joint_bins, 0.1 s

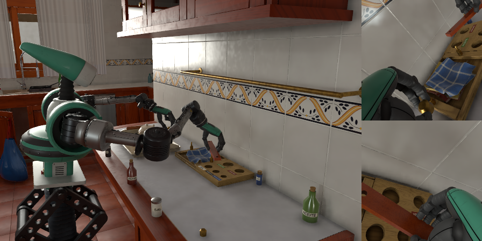R joints 83 39 -69 88 48 -84 67, 633 -187 140, 2 7 -100, 93 -37 -1, 24, tips 15 31 123, 21 70 125, 5 70 125, -13 70 122, -27 68 109. L joints 82 63 -72 106 80 -43 6, 571 167 162, 22 -18 -96, -76 58 -28, 12, tips 16 -36 123, 24 -64 125, 5 -61 124, -10 -43 56, -22 -42 51. Torso joints 263. Base. Camera -87 -1312 591, 43 87 -23, 90 -45 -1

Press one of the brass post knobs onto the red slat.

130 118 126 119 130 133 121 25 128 128 128 128 128 128 128 128 128 128 128 128 128 128 128 126 130 129 123 135 131 119 0 128 128 128 128 128 128 128 128 128 128 128 128 128 128 128 128 128 128 128
